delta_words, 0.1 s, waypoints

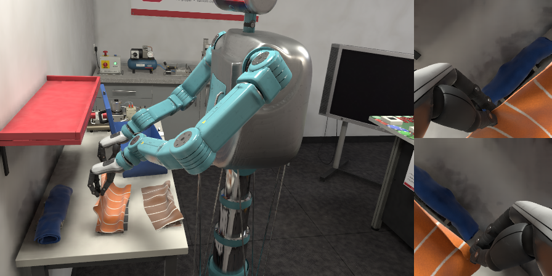R -347 629 1243, -19 98 -5, -96 -20 -22, 0, tips 14 40 125, 21 48 125, 5 47 126. L -318 632 1042, -20 98 -2, 98 20 10, 0, tips 16 -39 125, 24 -51 126, 3 -50 126. Base. Camera 768, 2 37 93, 100 -6 0

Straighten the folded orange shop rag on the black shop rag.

R left 32 down 23 near 2 tipnear 1 cw 1 tipleft 5t503517493i499490496m500493497 L left 32 down 22 near 3 tipnear 1 tipleft 5t501480493i496513495m501505497 B500500500
